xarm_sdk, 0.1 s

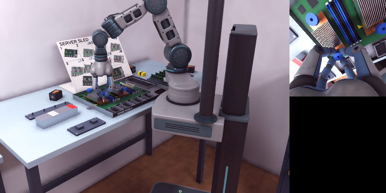R 445 35 73, 0 0 -100, -97 23 0, 23, tips 0 -19 158, 21 0 158, 0 22 158, -20 0 157. Base. Camera -149 1161 584, 30 -87 -39, -95 -32 0
arm.set_servo_cartesian([444.7, 35.4, 73.1, -179.9, 0.2, -103.1])
arm.set_gripper_position(119)
arm.move_thumb(0.0, -19.2, 157.8)
arm.move_index(21.3, 0.0, 157.6)
arm.move_middle(0.0, 22.3, 157.6)
arm.move_ring(-20.3, 0.0, 156.8)
base.move(0.0, 0.0, 0.0)

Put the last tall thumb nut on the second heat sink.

arm.set_servo_cartesian([446.3, 35.0, 70.4, -179.9, 0.2, -103.1])
arm.set_gripper_position(42)
arm.move_thumb(0.0, -9.2, 152.7)
arm.move_index(5.3, 2.0, 149.6)
arm.move_middle(1.0, 5.5, 150.0)
arm.move_ring(-7.2, 2.0, 150.7)
